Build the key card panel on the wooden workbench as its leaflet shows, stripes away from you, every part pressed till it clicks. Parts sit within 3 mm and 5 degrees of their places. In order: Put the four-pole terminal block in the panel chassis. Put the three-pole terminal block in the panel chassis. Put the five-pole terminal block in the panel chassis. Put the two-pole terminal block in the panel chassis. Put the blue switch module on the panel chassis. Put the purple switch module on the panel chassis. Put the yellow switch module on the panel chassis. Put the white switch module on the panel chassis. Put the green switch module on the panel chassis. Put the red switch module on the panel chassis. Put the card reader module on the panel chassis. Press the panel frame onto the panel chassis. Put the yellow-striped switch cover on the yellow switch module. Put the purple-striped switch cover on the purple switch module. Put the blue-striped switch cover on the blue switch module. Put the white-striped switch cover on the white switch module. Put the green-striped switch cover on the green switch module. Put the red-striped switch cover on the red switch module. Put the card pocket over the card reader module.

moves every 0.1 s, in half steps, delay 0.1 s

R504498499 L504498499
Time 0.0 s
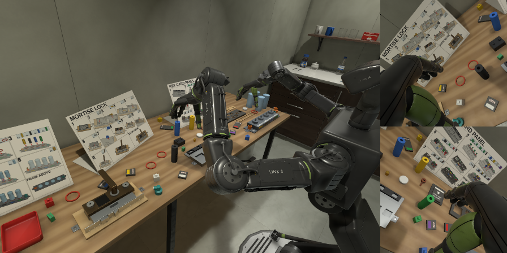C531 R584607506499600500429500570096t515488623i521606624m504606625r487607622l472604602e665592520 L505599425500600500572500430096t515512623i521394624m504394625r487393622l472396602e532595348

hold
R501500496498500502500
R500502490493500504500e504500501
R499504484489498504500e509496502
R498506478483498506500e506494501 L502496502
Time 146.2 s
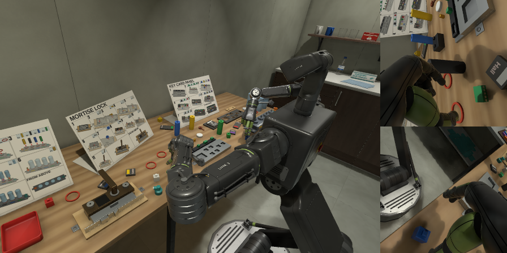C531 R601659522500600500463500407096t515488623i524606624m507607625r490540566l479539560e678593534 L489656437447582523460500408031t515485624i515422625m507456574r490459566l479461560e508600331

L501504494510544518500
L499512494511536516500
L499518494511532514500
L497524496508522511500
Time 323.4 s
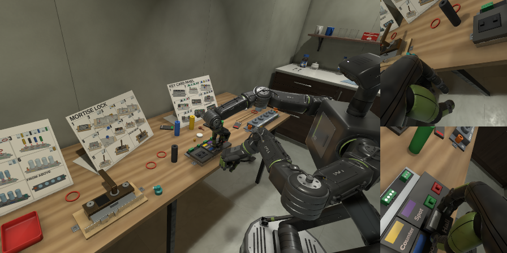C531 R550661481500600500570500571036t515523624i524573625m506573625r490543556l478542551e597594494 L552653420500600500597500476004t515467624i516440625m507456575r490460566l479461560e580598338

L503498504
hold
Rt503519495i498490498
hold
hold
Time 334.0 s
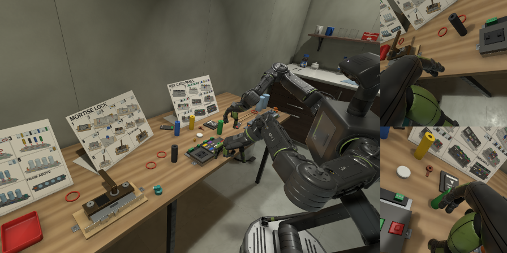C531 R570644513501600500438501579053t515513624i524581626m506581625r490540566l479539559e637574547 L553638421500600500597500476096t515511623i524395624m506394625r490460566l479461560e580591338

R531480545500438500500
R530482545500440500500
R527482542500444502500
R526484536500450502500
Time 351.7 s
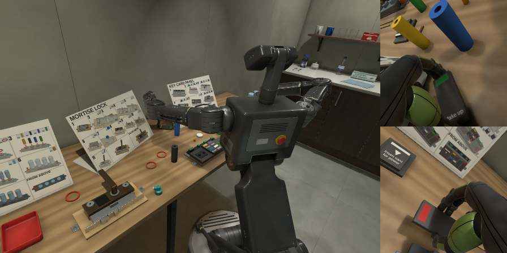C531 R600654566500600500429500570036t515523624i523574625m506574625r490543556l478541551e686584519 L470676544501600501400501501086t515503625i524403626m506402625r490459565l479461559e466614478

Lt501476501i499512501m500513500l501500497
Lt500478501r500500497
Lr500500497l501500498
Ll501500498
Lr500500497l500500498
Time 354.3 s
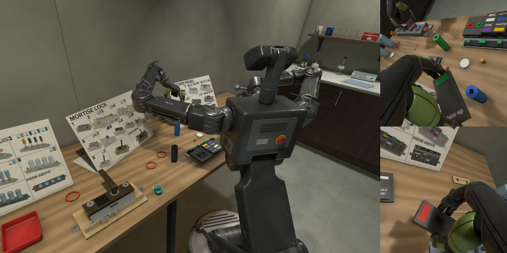C531 R589638556500600500474500597036t515523624i523574625m506574625r490543556l478541551e671572525 L482630529500600499400500492084t515502625i524403625m506403625r490458556l478459551e454598459

L502540498e497510495
L504520497
hold
hold
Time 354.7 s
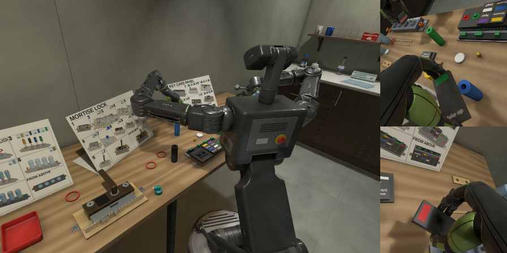C531 R589638556500600500474500597036t516523624i523574625m506574625r490543556l478541551e671572525 L482638528500600499400500492084t515502625i524403625m506403625r490458556l478459551e454599458

hold
B499500501
B495498507
B486495520
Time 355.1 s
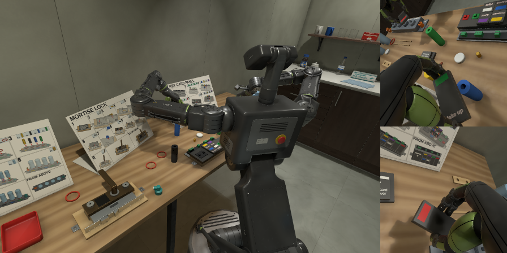C531 R588638556500600500474500596036t516523624i523574625m506574625r490543556l478541551e671572525 L482639527500600499400500491084t515502625i524403625m506403625r490458556l478459551e454599456

B476491534
B468487547
R507494493 B461484557
Li500512502m499512500r500499500l500499500 B455481564
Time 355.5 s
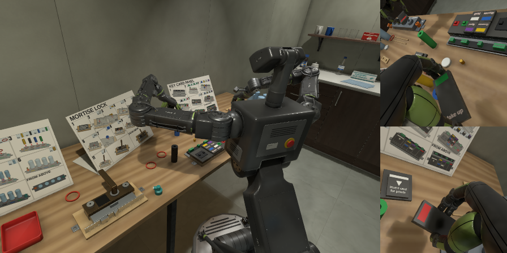C531 R581638543500600500461500592036t516523624i523574625m506574625r490543556l478541551e667572525 L479638500500600499403500477084t515502625i524403625m506403625r490458556l478459551e461599426

B452480570
B452479572
B451479571
L502498502 B454481566
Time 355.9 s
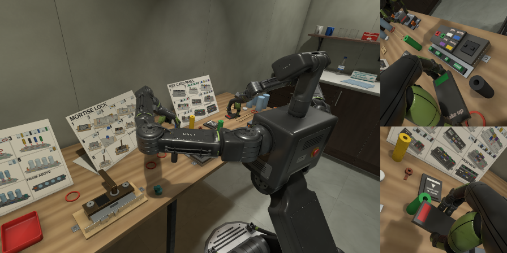C531 R573638522500600500442500581036t516523624i523574625m506574625r490543556l478541551e661572523 L483638458500600500410500457084t515502625i524403626m506403625r490457556l478458551e482599383

B459483560
B466486551
B473489539
B482493526
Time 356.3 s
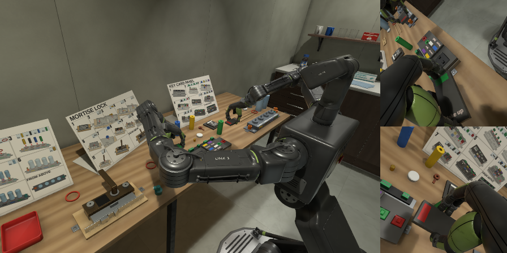C531 R570638506500600501430500571036t516523624i523574625m506574625r490543556l478541551e656572520 L492638429500600500418500443084t515502625i524403626m506403625r490457556l478458551e502599354

B492497512
hold
hold
hold
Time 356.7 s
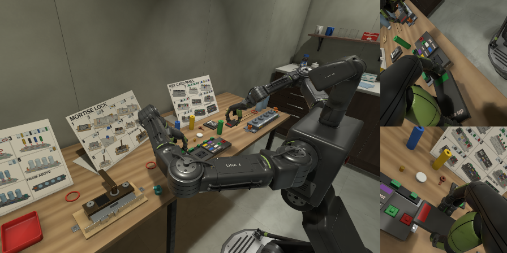C531 R569638504500600500428500570036t516523624i523574625m506574625r490543556l478541551e656572520 L493639425500600499419500441084t515502625i524403626m506403625r490457556l478458551e505599350

hold
hold
R502500498500512500500 L504496499
R498506498500524500500
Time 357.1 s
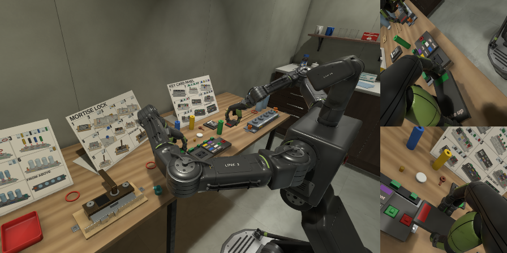C531 R570638504500600500431500572036t516523624i523574625m506574625r490543556l478541551e654572520 L493638425500600500419500441084t515502625i524403626m506403625r490457556l478458551e505599350

R493510497500538500500
R491512498500550500500 Lt500478501m500512500
R491512496502554500500e429492484
R493512493502556500500e426494478
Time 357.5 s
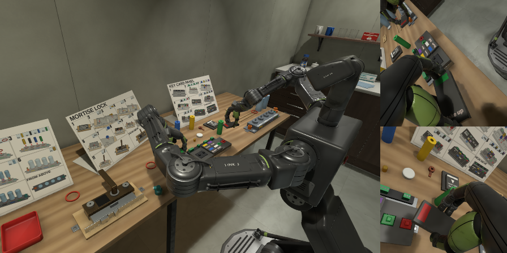C531 R567641503500600500459500591036t516523624i523574625m506574625r490543556l478541551e642571518 L493638425500600499419500441084t515502625i524403626m506403625r490457556l478458551e505599350

R493514493500558500500e430500477
R493514495500558500500
R493514497500558500500
R491514496500558500500
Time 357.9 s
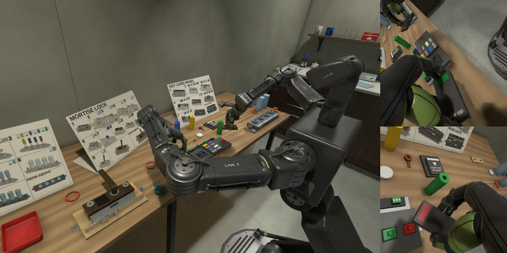C531 R565644502500600500503500600036t516523624i523574625m506574625r490543556l478541551e628572513 L493638425500600499419500441084t515502625i524403626m506403625r490457556l478458551e505600350

R491516496502558500500
R491518496502556500500e446520476
R493520495500556500500e451508471
R493524495500556500500e453506469
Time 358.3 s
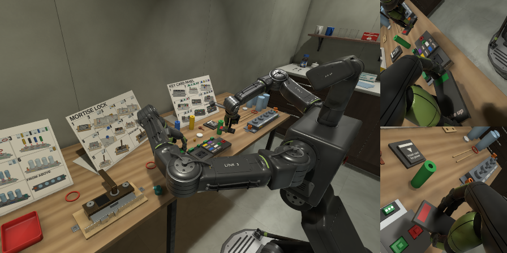C531 R563649501500600500545500589036t516523624i523574625m506574625r490543556l478541551e616576508 L493638425500600499419500441084t515502625i524403626m506403625r490457556l478458551e505600350

R493534495500550500500e461520477
R495542497500540500500
R500542500500522500500
R502534502
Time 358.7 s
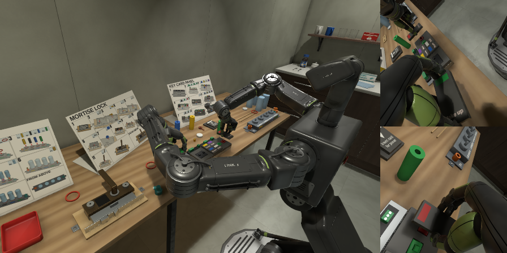C531 R561658500501600500570499572036t516523624i523574625m506574625r490543556l478541551e609581505 L493638425500600499419500441084t515502625i524403626m506403625r490457556l478458551e505600350

R504518499500500502500
hold
R502498500
hold
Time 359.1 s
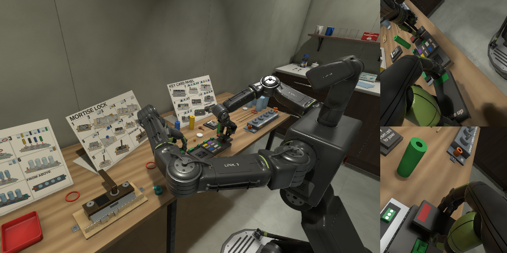C531 R561660500500600500570500572036t516523624i523574625m506574625r490543556l478541551e609583505 L493638425500600500419500441084t515502625i524403626m506403625r490457556l478458551e505600350

Rt500519495
hold
hold
hold
hold
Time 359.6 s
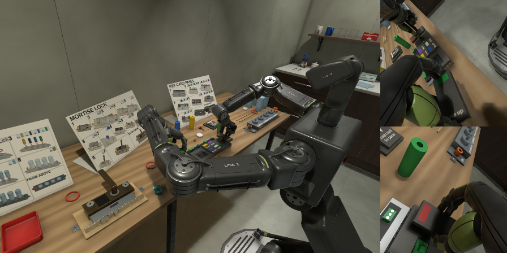C531 R561660500500600500570500572036t515523624i523574625m506574625r490543556l478541551e609583505 L493638425500600499419500441084t515502625i524403626m506403625r490457556l478458551e505600350

hold
R500502502500502500500
R496504503500502498500
R496506503
R500508502
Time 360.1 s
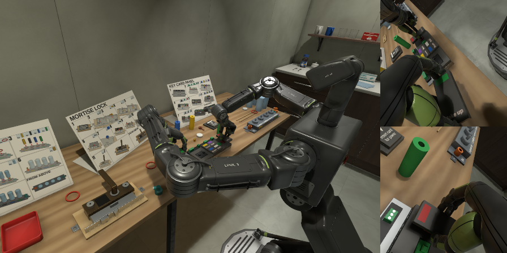C531 R560662501501600500570499571036t515523624i523574625m506574625r490543556l478541551e608584504 L493638425500600499419500441084t515502625i524403626m506403625r490457556l478458551e505600350

R504510501t502519495
R504510501
R502510500
R502508500
